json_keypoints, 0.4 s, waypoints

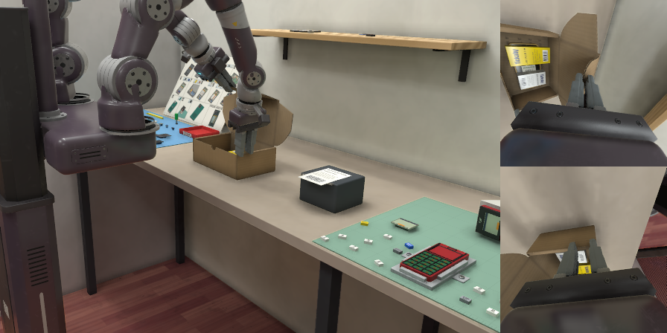R 420 -145 938, 8 21 -97, -100 1 -8, 24. L 498 33 1088, 68 -1 -73, 73 0 68, 8. Base. Camera -402 -1174 1306, 60 74 -30, 78 -63 2
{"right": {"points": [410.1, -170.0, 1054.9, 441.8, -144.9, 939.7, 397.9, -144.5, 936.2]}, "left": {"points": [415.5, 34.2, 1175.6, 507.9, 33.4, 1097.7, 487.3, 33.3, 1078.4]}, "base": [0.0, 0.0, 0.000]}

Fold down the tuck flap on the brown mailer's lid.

{"right": {"points": [410.2, -169.8, 1049.5, 441.5, -145.1, 934.2, 397.2, -144.8, 930.8]}, "left": {"points": [433.3, 33.6, 1152.6, 508.0, 34.4, 1056.6, 472.7, 34.3, 1037.5]}, "base": [0.1, 0.1, 0.000]}
